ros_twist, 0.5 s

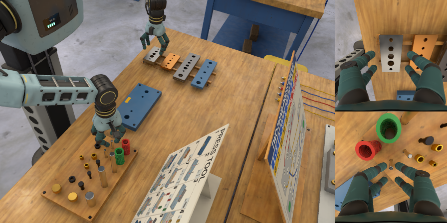R 434 -206 57, 0 0 -100, -57 -82 0, 16, tips 19 -16 131, 19 16 131, -19 16 131, -19 -16 131. L 333 315 67, 0 0 -100, 100 0 0, 66, tips 19 41 131, 19 -41 132, -19 -41 132, -19 41 131. Camera 791 -629 803, -24 62 -74, 90 43 7

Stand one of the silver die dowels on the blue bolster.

right_twist: {linear: {x: -0.001, y: -0.001, z: -0.001}, angular: {x: 0.00, y: 0.00, z: 0.00}}
right_gripper: {position: 0.002}
right_thumb: {thumb_x: 0.000, thumb_y: 0.003, thumb_z: 0.000}
right_index: {index_x: 0.000, index_y: -0.002, index_z: 0.000}
right_middle: {middle_x: 0.000, middle_y: -0.011, middle_z: 0.000}
right_ring: {ring_x: 0.000, ring_y: 0.011, ring_z: 0.000}
left_twist: {linear: {x: 0.000, y: 0.000, z: 0.000}, angular: {x: 0.00, y: 0.00, z: 0.00}}
left_gripper: {position: 0.066}
left_thumb: {thumb_x: 0.000, thumb_y: 0.000, thumb_z: 0.000}
left_index: {index_x: 0.000, index_y: 0.000, index_z: 0.000}
left_middle: {middle_x: 0.000, middle_y: 0.000, middle_z: 0.000}
left_ring: {ring_x: 0.000, ring_y: 0.000, ring_z: 0.000}
